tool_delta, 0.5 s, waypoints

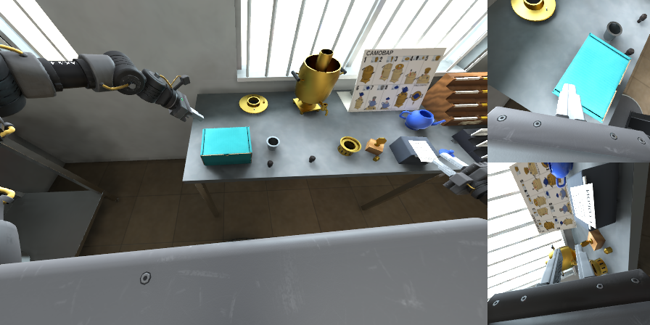R 733 503 331, -10 24 96, -2 97 -25, 24. L -181 468 515, 53 82 24, 40 0 -92, 0. Base. Camera 1428, 0 85 53, 100 0 0

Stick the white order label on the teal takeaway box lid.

R551507486505504499500 L500500500500500500501 B500500500
